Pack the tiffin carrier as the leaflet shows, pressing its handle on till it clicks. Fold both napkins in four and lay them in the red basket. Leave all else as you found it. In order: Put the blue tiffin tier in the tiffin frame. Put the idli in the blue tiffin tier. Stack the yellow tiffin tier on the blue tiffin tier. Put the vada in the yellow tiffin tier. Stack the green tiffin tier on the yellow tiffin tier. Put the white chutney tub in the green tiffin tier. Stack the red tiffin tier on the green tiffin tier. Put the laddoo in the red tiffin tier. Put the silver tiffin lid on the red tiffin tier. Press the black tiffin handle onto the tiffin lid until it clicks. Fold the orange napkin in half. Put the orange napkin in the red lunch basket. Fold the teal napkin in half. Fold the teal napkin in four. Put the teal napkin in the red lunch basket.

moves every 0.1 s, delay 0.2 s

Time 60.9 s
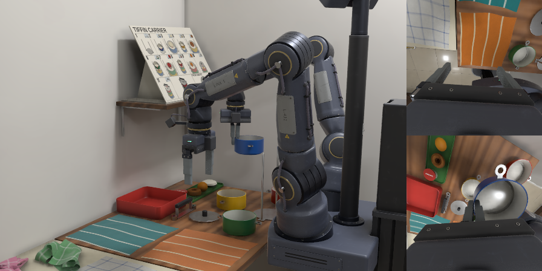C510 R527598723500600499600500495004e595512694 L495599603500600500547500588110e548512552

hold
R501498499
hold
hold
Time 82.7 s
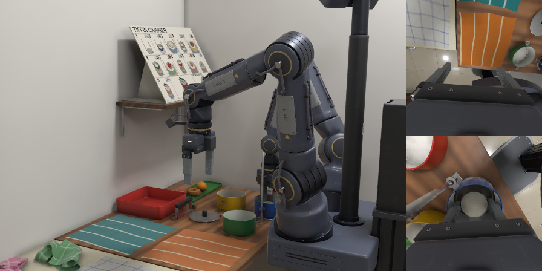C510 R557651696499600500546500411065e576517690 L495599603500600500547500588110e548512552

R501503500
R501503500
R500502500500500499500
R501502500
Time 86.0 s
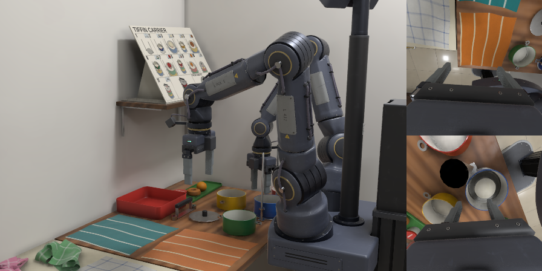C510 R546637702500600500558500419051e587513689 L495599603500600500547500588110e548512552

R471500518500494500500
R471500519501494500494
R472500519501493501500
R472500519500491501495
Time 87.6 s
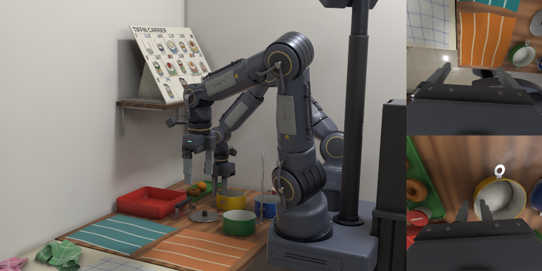C510 R514650725500600500584500445027e560532703 L495599603500600500547500588110e548512551

hold
hold
R501499500500499500473
hold
hold
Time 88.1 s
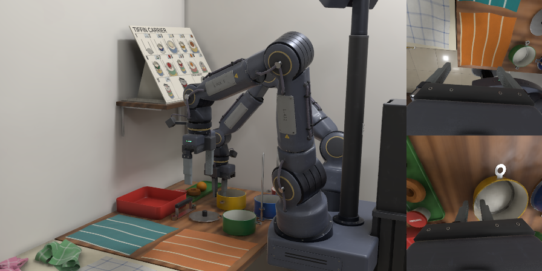C510 R514651725500600500584500446027e560533703 L495599603500600500547500588110e548512551

hold
hold
hold
hold
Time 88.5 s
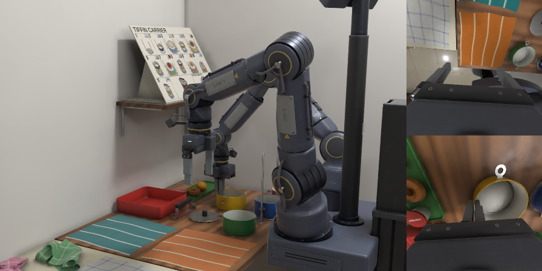C510 R514651725500600500584500446004e560533703 L495599603500600500547500588110e548512551

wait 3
R501493499
R502486499
R503476498
R504468497
R504460496
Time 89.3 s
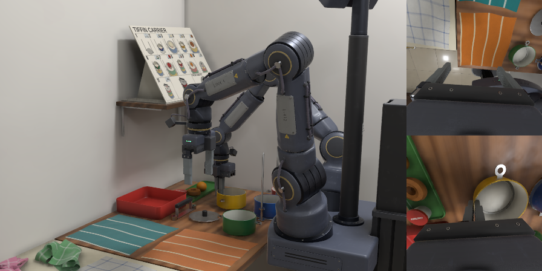C510 R514647725500600500584500446004e562530702 L495599603500600500547500588110e548512551

R506455494
R509453492
R511454490500499500500
R513455489500498500500
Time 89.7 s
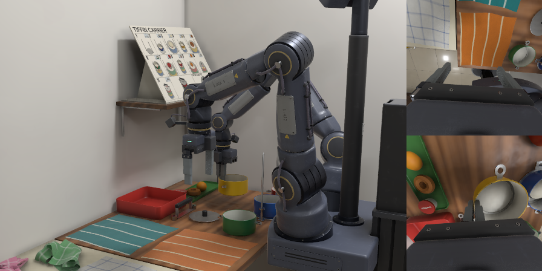C510 R516631723500600500584500446004e573521698 L495599603500600500547500588110e548512551

R515456487
R515455486500498500500
R516457486
R521461484500498499500
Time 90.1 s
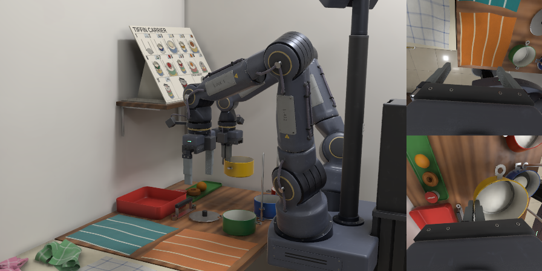C510 R521613718499600500585501448004e587514693 L495599603500600500547500588110e548512552

R528468482
R534479479
R538490478
R536497480
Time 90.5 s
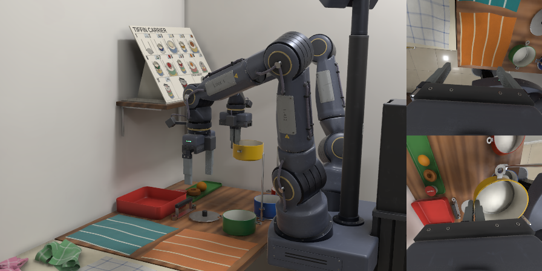C510 R530598712500600500587501450004e603510691 L495599603500600500547500588110e548512552

R530500483
R521501488
R514500492
R507499496500500500500
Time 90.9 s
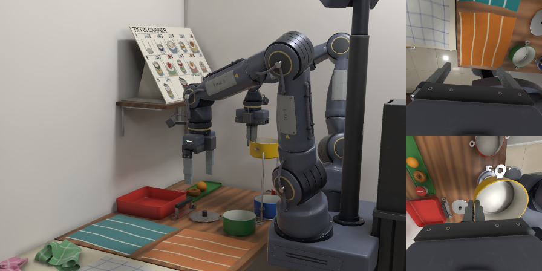C510 R543597704500600500587500450004e617511692 L495599603500600500547500588110e547512552

R503499498
hold
hold
hold
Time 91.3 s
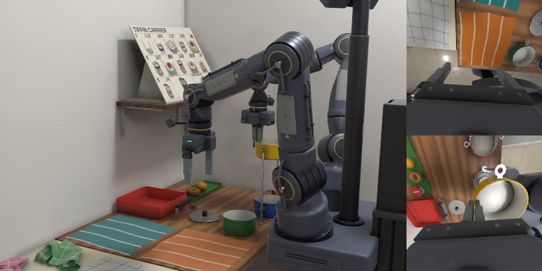C510 R546597703500600500587501450004e619511692 L495599603500600500547500588110e547512552

R501501500
R501502500
R501503499
R501504499
R501505500500499499500
R501504500
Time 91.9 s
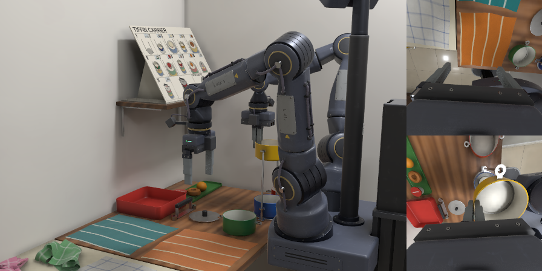C510 R546598703500600500587501450004e618511692 L495599603500600500547500588110e548512552

R501504499
R501504499
R501505500
R501504500
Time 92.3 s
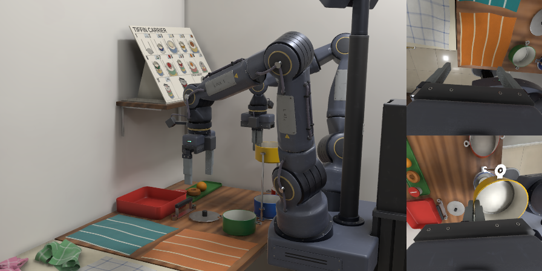C510 R546601703500600500587500451004e617511692 L495599603500600500547500588110e548512552

R501504499
R501503499
hold
hold
